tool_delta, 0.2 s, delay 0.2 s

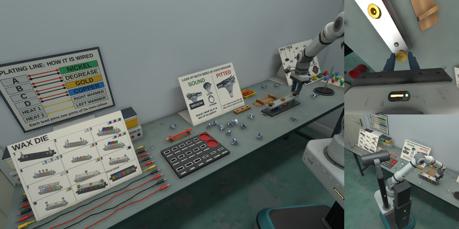R 747 586 1119, 0 100 0, -7 0 100, 35. Base. Camera 670, -5 53 85, 100 9 0

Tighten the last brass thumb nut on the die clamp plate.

R500500499500500498483 B500500500
